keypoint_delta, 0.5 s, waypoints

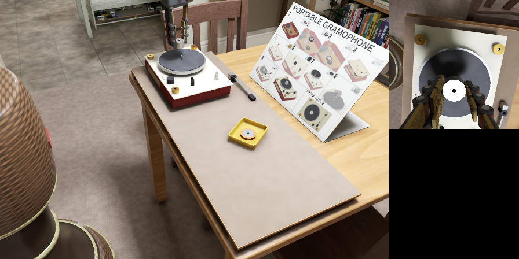R -56 480 1036, 0 100 0, 83 0 56, 35. Base. Camera 658, 0 65 76, 100 0 0

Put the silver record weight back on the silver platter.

R511520487507500504491501493 B500500500
